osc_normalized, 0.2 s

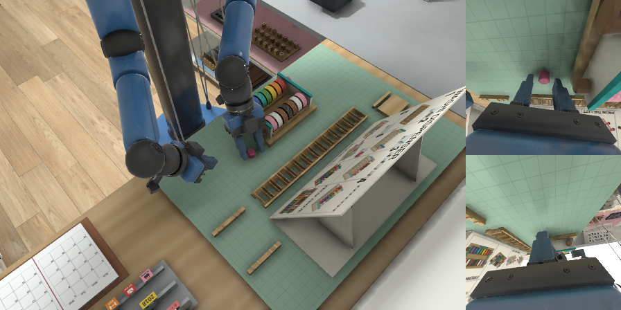R 440 -251 80, 0 64 -76, -100 1 0, 0. L 463 -133 37, 40 -11 -91, 26 96 0, 40. Base. Camera 856 -507 832, -44 34 -83, 67 74 -5

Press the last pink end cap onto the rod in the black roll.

[0.000, 0.000, 0.000, 0.000, 0.000, 0.000, 1.00, 0.001, 0.002, -0.026, 0.000, 0.000, 0.000, 0.15, 0.000, 0.000, 0.000]
